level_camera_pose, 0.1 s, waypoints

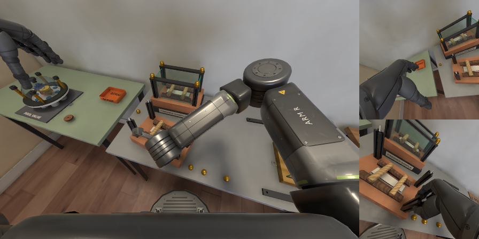R -11 478 238, -3 100 2, 45 -1 90, 20, tips 14 28 124, 21 62 126, 4 62 125, -12 56 122, -28 58 110. L -357 177 302, 0 100 0, 0 0 -100, 96, tips 15 12 123, 21 -106 124, 4 -106 125, -13 -107 122, -28 -104 102. Base. Head 0 51. Camera 649, 0 79 62, 100 0 0
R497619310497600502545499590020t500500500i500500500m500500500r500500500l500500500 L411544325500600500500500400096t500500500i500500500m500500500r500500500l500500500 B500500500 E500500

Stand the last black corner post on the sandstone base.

R497621310497600502545499590006t503522492i499484494m500494498r500501500
